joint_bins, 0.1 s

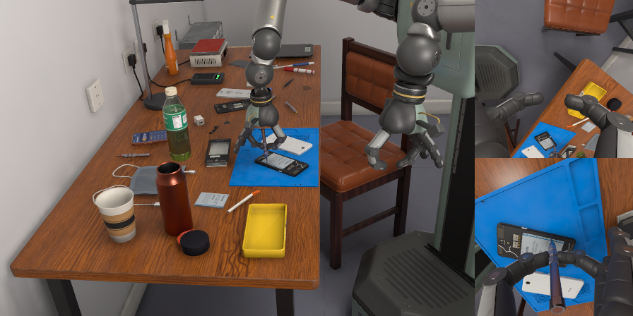R joints 114 25 -131 99 -58 17 -153, 539 -178 61, -2 -2 -100, 69 -73 0, 5, tips 0 -13 129, 23 81 144, 0 10 131, -23 81 144. L joints 137 55 -123 125 -77 14 -25, 473 287 217, 18 1 -98, 98 -2 18, 26, tips 0 23 129, 23 -102 129, 0 -21 131, -23 -102 129. Torso joints 630. Base. Camera 1066 995 770, -30 -81 -49, -92 39 -8

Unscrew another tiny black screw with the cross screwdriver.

128 128 128 128 128 128 125 0 128 128 128 128 128 128 128 128 128 128 128 128 128 128 128 128 128 128 128 54 128 128 128 128 128 128 128 128 128 128 128 128 128 128 128 128
